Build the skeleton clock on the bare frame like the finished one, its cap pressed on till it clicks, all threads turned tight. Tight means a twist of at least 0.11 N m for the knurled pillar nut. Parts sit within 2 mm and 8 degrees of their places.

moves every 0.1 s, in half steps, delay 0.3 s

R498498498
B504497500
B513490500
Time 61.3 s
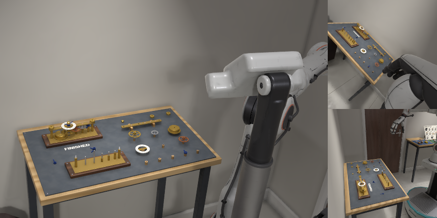C529 R606684577500600500434500575136t521485675i530648677m506649678r482650673l460647646e571621471

B524481500
R499502506 B535473500
B542468500
B545466500
B543468500
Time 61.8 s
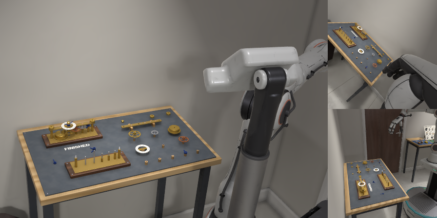C529 R605684585500600500434499575136t521484675i530648677m506649678r482650673l460647646e571621478

B538471500
B528478500
B516487500
hold
hold
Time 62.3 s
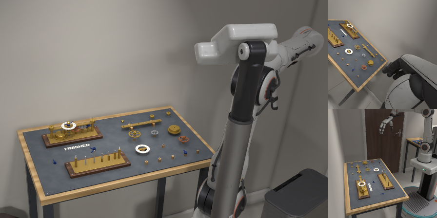C529 R603684615500600499434500575136t521484675i530648677m506649678r482650673l460647646e569621506

hold
hold
hold
hold
hold
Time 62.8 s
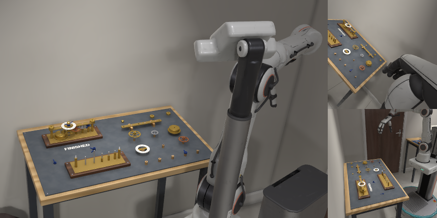C529 R603684617500600500434500575136t521484675i530648677m506649678r482650673l460647646e569621511

hold
Ri499500500m500495500
Ri496500500m500466495r500478502l501493503
Ri494500500m501428470r500439488l503462509
Ri493500499m502428443r503413448l509419487
Rm503455440r504435425l509418448
